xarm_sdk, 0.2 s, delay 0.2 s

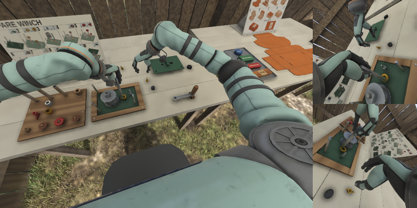R 547 -83 116, 0 0 -100, 34 94 0, 37, tips 12 14 104, 20 64 105, 5 64 105. L 474 46 140, 0 0 -100, -86 51 0, 4, tips 13 -31 104, 20 -46 105, 5 -48 105. Base. Camera 129 -21 500, 47 -17 -87, -28 -96 4
right.set_servo_cartesian([546.5, -82.7, 116.3, -179.9, 0.0, 160.3])
right.set_gripper_position(388)
right.move_thumb(12.3, 14.5, 104.2)
right.move_index(20.2, 63.6, 105.4)
right.move_middle(5.3, 64.0, 105.0)
left.set_servo_cartesian([474.5, 46.1, 140.0, -179.9, -0.2, -120.8])
left.set_gripper_position(42)
left.move_thumb(12.8, -30.7, 103.8)
left.move_index(20.2, -46.3, 105.3)
left.move_middle(5.3, -48.4, 105.0)
base.move(0.0, 0.0, 0.0)

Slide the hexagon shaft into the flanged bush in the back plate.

right.set_servo_cartesian([546.6, -82.9, 116.3, -180.0, -0.1, 160.2])
right.set_gripper_position(389)
right.move_thumb(12.4, 14.6, 104.2)
right.move_index(20.6, 64.1, 105.1)
right.move_middle(5.2, 64.0, 105.0)
left.set_servo_cartesian([473.9, 46.6, 140.8, -175.8, 0.2, -120.5])
left.set_gripper_position(0)
left.move_thumb(13.9, -41.9, 99.8)
left.move_index(18.4, -39.3, 103.4)
left.move_middle(5.0, -41.5, 101.9)
base.move(0.0, 0.1, 0.0)
